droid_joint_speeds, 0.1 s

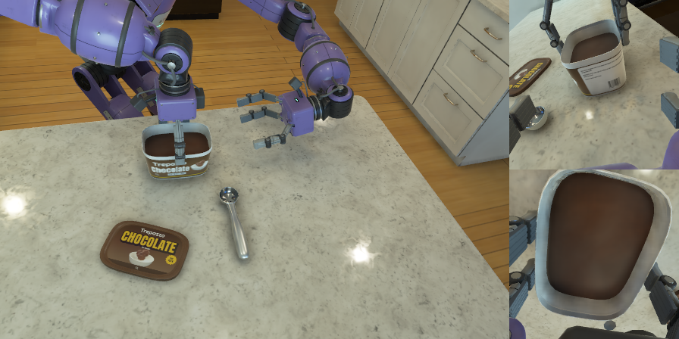R joints 73 125 -46 128 112 -73 -11, 408 -378 77, 0 0 -100, 66 -75 0, 110. L joints 110 22 -72 51 -22 83 -99, 529 -258 101, -69 -69 -23, -68 72 -10, 128. Torso joints 377. Camera 805 -908 741, -22 63 -75, 88 46 13

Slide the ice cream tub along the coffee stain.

[-0.01, 0.07, 0.02, -0.14, 0.10, -0.05, 0.21, 0.28, 0.00, 0.01, 0.00, 0.03, 0.00, -0.01, 0.00, 0.00, 0.000]
